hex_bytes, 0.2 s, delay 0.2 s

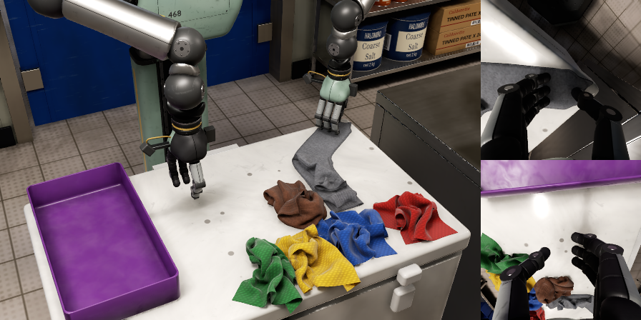R -107 808 986, 0 100 1, -42 -1 91, 34, tips 0 -26 145, 23 25 147, 0 25 147, -23 25 147. L 253 907 1373, 0 100 0, 53 0 85, 34, tips 0 26 145, 23 -25 146, 0 -25 146, -23 -25 147. Base. Camera 1780, 0 60 80, 100 0 0

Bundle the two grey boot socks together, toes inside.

800800800800800800BAF8008008008008008008008008008008008007FC7F2800800800800BB8800800800800800800800800800800800800800800800
